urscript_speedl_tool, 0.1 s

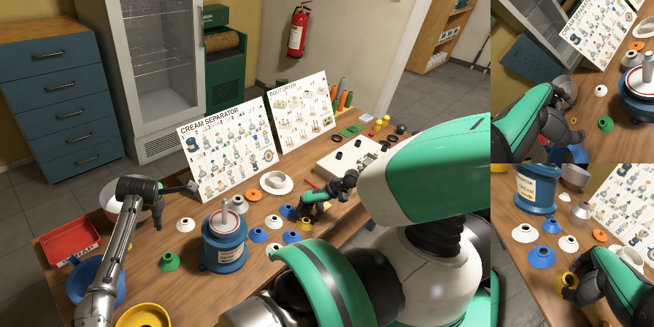R 268 832 698, -9 96 -25, -95 0 32, 18, tips 15 23 124, 16 68 125, 6 43 70, -10 40 62, -21 39 56. L -189 605 505, 0 100 0, 23 0 -97, 36, tips 15 -11 125, 15 -82 125, 6 -43 74, -10 -40 66, -22 -39 60. Camera 1586, 4 64 77, 100 -6 0

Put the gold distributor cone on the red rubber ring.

speedl(in_tool([0.003, 0.001, -0.010, 0.00, 0.00, 0.00]), a=5) # right
rq_move(247) # right
set_thumb([0.000, 0.000, 0.000]) # right
set_index([0.000, 0.000, 0.000]) # right
set_middle([0.000, 0.000, -0.014]) # right
set_ring([0.001, 0.004, -0.009]) # right
set_little([0.000, 0.000, 0.000]) # right
speedl(in_tool([0.000, 0.000, 0.000, 0.00, 0.00, 0.00]), a=5) # left
rq_move(157) # left
set_thumb([0.000, 0.000, 0.000]) # left
set_index([0.000, 0.000, 0.000]) # left
set_middle([0.000, 0.000, 0.000]) # left
set_ring([0.000, 0.000, 0.000]) # left
set_little([0.000, 0.000, 0.000]) # left
